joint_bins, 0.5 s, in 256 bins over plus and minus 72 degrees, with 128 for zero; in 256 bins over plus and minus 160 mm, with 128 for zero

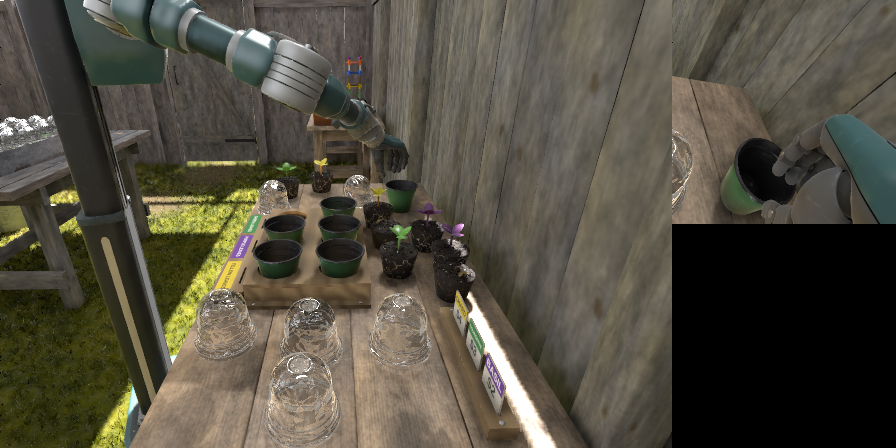R joints 64 36 -92 81 31 -28 53, 655 -59 143, 20 11 -97, 88 42 23, 23, tips 15 28 125, 21 66 126, 4 66 125, -13 66 121, -28 69 109. Torso joints 853. Base. Camera 153 -1007 470, 31 85 -43, 94 -34 -1

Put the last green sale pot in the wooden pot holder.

125 120 128 114 128 133 126 63 128 128 128 128 128 128 128 128 128 128 128 128 128 128 128 128 128 128 128
